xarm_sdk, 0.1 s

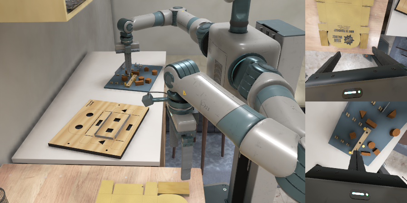R 428 -532 95, 0 0 -100, -100 -3 0, 1. L 355 364 207, 0 0 -100, 0 -100 0, 128. Base. Camera 516 980 761, -12 -86 -50, -99 16 -3
right.set_servo_cartesian([428.1, -532.5, 95.0, 179.9, -0.2, -88.4])
right.set_gripper_position(5)
left.set_servo_cartesian([354.9, 363.9, 207.2, 179.9, 0.0, 0.1])
left.set_gripper_position(850)
base.move(0.0, 0.0, 0.0)

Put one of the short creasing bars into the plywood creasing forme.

right.set_servo_cartesian([439.3, -464.7, 95.2, 180.0, 0.3, -80.4])
right.set_gripper_position(0)
left.set_servo_cartesian([354.8, 364.0, 207.2, 179.9, 0.0, 0.1])
base.move(0.2, 0.1, 0.0)
